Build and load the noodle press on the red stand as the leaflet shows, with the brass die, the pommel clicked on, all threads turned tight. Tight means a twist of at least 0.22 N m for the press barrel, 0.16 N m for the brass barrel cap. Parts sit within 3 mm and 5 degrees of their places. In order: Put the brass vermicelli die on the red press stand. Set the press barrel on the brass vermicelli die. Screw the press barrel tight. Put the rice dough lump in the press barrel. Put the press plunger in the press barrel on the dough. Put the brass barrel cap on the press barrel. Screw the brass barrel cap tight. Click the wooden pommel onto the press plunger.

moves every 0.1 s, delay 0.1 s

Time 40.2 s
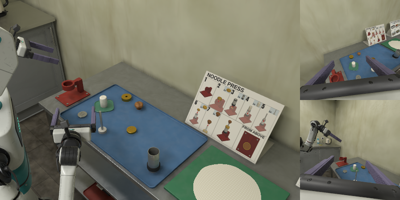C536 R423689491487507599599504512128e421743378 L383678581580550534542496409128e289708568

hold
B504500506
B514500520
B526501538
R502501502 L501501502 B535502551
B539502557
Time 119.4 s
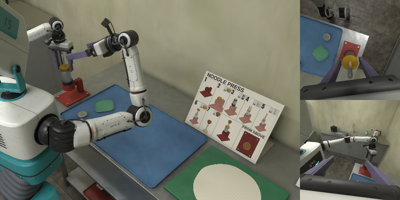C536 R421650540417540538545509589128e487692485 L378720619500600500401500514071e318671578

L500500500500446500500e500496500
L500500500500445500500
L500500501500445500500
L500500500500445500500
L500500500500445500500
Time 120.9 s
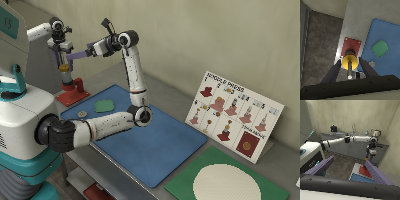C536 R421650540417540538545509589128e487692485 L378720619500600500599500485071e318670578

L500500500500446500500
L500500500500449500500
L500500500500468500500
hold
hold
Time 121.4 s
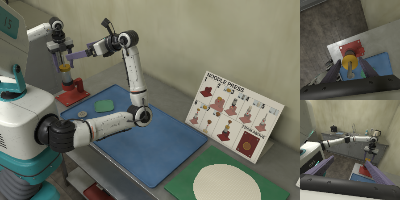C536 R421650540417540538545509589128e487692485 L379720619500600500580500560071e318670578

L500500500500500500500
hold
hold
L500500500500500500477
hold
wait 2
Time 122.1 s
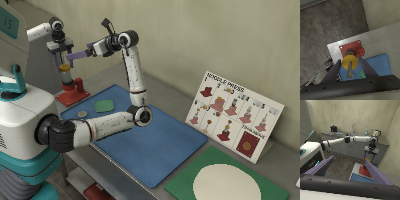C536 R421650540417540538545509589128e487692485 L379720619500600500579500561060e318670578

hold
hold
L500500500500504500500
L500500500500524500500
L500500500500544500500
L500500500500553500500
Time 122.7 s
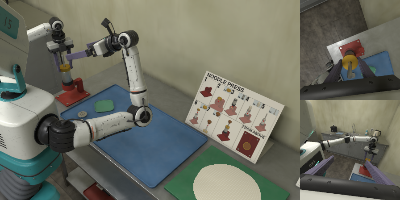C536 R421650540417540538545509589128e487692485 L379720619500600500592500539060e318670578

L500500500500554500500
L500500500500555500500
L500500500500555500500
L500500500500555500500e498497499
L500500500500555500500
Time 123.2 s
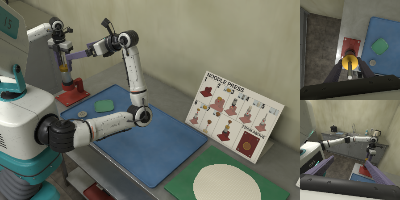C536 R421650540417540538545509589128e487692485 L379720619500600500581500441060e318670578

L500500500500555500500
L500500500500555500500
L500500500500555500500
L500500500500554500500
L500500500500554500500
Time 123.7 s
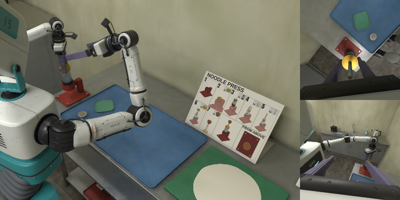C536 R421650540417540538545509589128e487692485 L378721619500600500489500401060e318670578

L500500500500555500500
L500500500500555500500
L500500500500555500500
L500500500500555500500
L500500500500555500500
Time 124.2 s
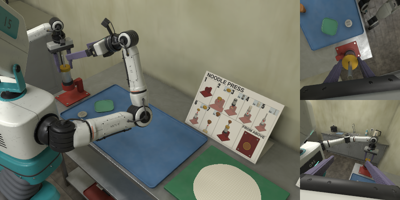C536 R421650540417540538545509589128e487692485 L379721619500600500409500460060e318670578

L500500500500555500500
L500500500500551500511
L500500500500531500500
L500500500500511500500
hold
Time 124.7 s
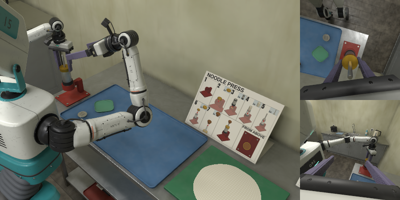C536 R421650540417540538545509589128e487692485 L379721619500600500407500538070e318671578

L500500500500496500500
L500500500500476500500
L500500500500456500500
L500500500500447500500
L500500500500445500500
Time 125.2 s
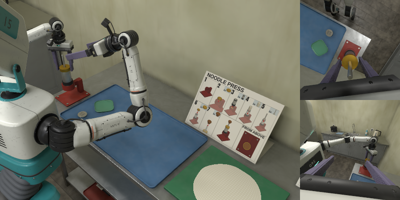C536 R421650540417540538545509589128e487692485 L378721619500600500400500494071e318671578

L500500500500445500500
L500500500500445500500
L500500500500445500500
L500500500500445500500e499497499
L500500500500445500500
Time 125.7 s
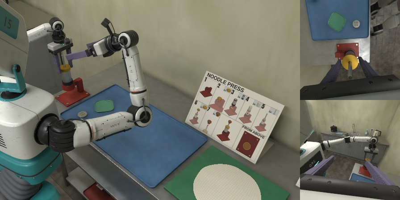C536 R421650540417540538545509589128e487692485 L378721619499600500455500411071e318670578

L500500500500446500500
L500500500501446499500
L500500500501445500500
L500500500500445500500
L500500500500445500500
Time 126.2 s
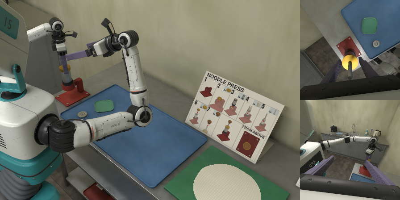C536 R421650540417540538545509589128e487692485 L378721619500600500555500416071e318670578

L500500500500445500500
L500500500500446500500
L500500500500446500500
L500500500500445500500
L500500500500445500500
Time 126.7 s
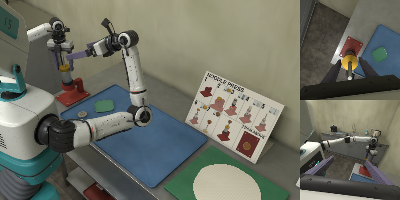C536 R421650540417540538545509589128e487692485 L379721619500600500600500505071e318670578

L500500500500449500500
L500500500500468500500
hold
hold
L500500500500500500478
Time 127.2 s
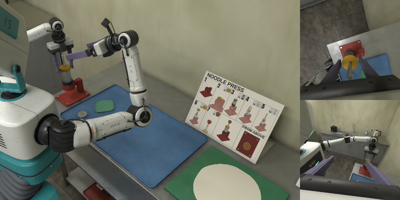C536 R421650540417540538545509589128e487692485 L379721619500600500580500561071e318670578

hold
hold
hold
hold
hold
L500500500500504500500
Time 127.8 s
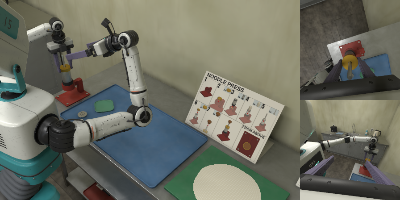C536 R421650540417540538545509589128e487692485 L379721619500600500579500561060e318670578

L500500500500523500500
L500500500500543500500
L500500500500551500500
L500500500500553500500
L500500500500553500500
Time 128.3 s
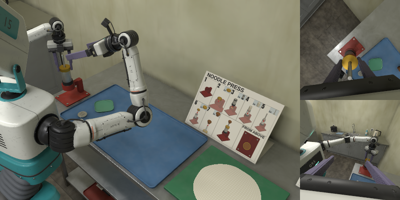C536 R421650540417540538545509589128e487692485 L379721619500600500600500501060e318671578

L500500500500553500500
L500500500500553500500
L500500500500553500500
L500500500500554500500
L500500500500554500500
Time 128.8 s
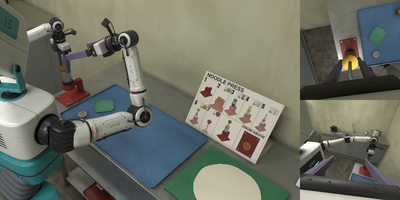C536 R421650540417540538545509589128e487692485 L379721619500600500554500416060e318671578

L500500500500553500500
L500500500500553500500
L500500500500553500500
L500500500500553500500
L500500500500553500500
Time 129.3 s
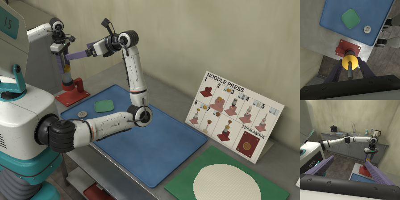C536 R421650540417540538545509589128e487692485 L379721619500600500457500410060e318671578

L500500500500553500500
L500500500500553500500
L500500500500554500500
L500500500500554500500
L500500500500549500500
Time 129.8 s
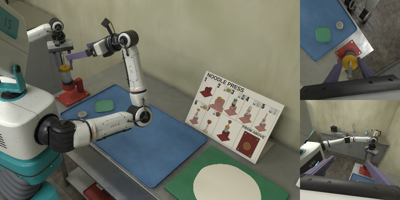C536 R421650540417540538545509589128e487692485 L379721619500600500401500490060e318671578

L500500500500530500500e500496500
L500500500500511500500
hold
hold
L500500500500507500500
